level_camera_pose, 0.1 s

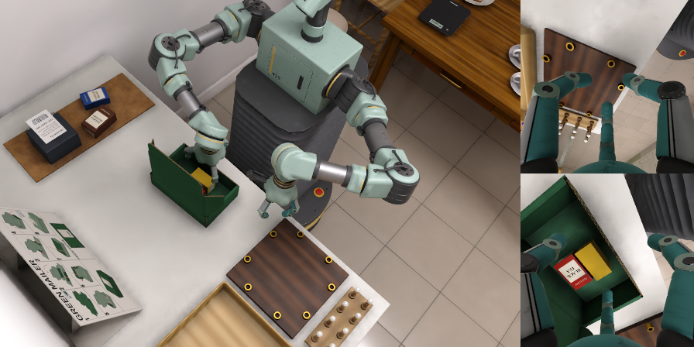R -7 1378 821, -2 97 23, 98 6 -19, 113, tips 0 -65 147, 56 32 147, -56 32 147. L 190 1300 629, -3 100 -8, -15 7 99, 47, tips 0 31 146, 27 -16 147, -27 -16 147. Base. Camera 1489, 10 86 49, 99 -11 0
R498844455498597523598506481113t500500500i500500500m500500500 L548825407497600492485507599047t500500500i500500500m500500500 B500500500

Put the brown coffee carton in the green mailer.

R496836468497597523594510467127t500493500i506504500m493504500 L548825407497600492485508599047i500500499
